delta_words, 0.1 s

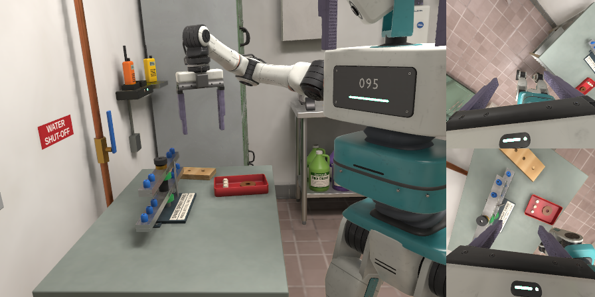R -72 231 1059, 0 100 0, 97 0 26, 100. L 197 4 477, 0 100 1, -73 -1 69, 128. Base. Camera 459, -2 27 96, 100 6 0

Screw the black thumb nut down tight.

done
